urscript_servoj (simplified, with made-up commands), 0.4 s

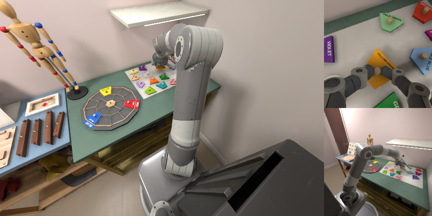R joints 43 24 24 93 -33 35 102, 713 -298 68, 53 -27 -81, -46 -89 0, 11, tips 0 -19 176, 30 111 168, 0 15 179, -30 116 164. Torso joints 515. Base. Camera 4 117 557, 52 -32 -79, -52 -85 0
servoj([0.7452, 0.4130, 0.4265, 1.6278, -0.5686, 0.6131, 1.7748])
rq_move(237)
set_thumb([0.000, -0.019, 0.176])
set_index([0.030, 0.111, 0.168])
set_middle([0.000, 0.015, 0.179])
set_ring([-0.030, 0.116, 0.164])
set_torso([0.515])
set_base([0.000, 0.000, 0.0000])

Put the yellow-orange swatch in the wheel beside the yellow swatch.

servoj([0.7812, 0.3075, 0.5536, 1.7592, -0.5074, 0.5920, 1.7041])
rq_move(255)
set_thumb([0.000, -0.015, 0.174])
set_middle([0.000, 0.009, 0.176])
set_ring([-0.030, 0.116, 0.163])
